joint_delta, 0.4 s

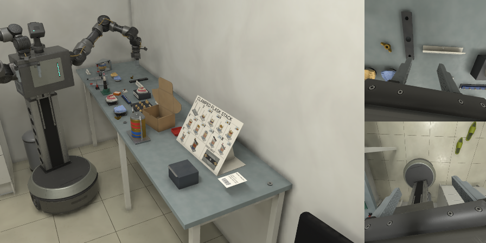R joints 142 31 -89 126 -84 53 -171, 342 -182 350, 0 0 -100, 0 -100 0, 110. L joints 36 129 -66 95 -64 29 -46, 111 749 160, 0 0 -100, 91 -42 0, 55. Torso joints 698. Base. Camera 2371 -772 1039, -66 59 -46, 67 74 -1

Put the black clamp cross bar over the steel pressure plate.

R500500499500500499499500 L578450338417559467528500 B500500500
